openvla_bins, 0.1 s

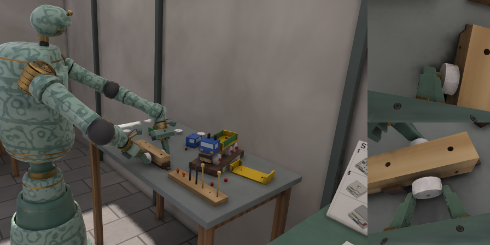R -187 171 1484, 53 55 64, 62 27 -74, 49. L -83 149 1565, 23 97 -3, -78 17 -61, 0. Base. Camera 658, 4 -95 -31

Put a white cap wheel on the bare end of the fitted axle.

128 128 128 128 128 128 90 128 128 128 128 128 128 0 128 128 128
